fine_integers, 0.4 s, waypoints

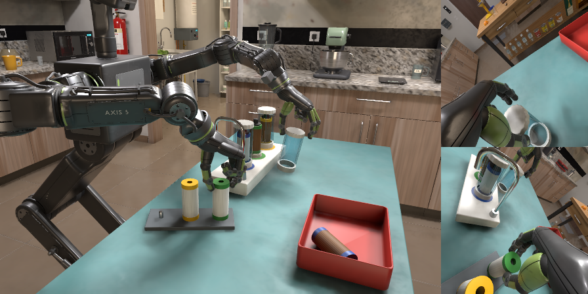R 493 -297 98, -1 0 -100, 67 75 -1, 35, tips 15 22 125, 24 72 125, 6 71 125, -10 40 66, -22 39 59. L 628 29 129, -1 0 -100, -100 -2 1, 65, tips 15 -6 125, 24 -87 126, 7 -86 125, -10 -41 59, -22 -41 53. Base. Camera 684 -932 432, -27 90 -35, 96 29 1
49253,-29684,9780,-11192,-29279,97,3454,1490,2205,12454,2418,7176,12497,591,7142,12503,-1012,4038,6598,-2161,3918,5905,62789,2902,12939,22350,-21937,-107,6502,1485,-647,12453,2398,-8675,12556,651,-8625,12544,-1016,-4102,5865,-2215,-4078,5285,0,0,0

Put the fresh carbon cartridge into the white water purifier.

49295,-29686,9573,-11202,-29277,74,1796,1580,2971,12375,2333,6914,12513,589,6833,12518,-1015,4040,6571,-2100,3901,5831,61253,2952,16272,20604,-23605,-157,6394,1487,-673,12457,2389,-8640,12554,649,-8623,12549,-1014,-4042,6406,-2173,-3960,5818,-21,-3,-4
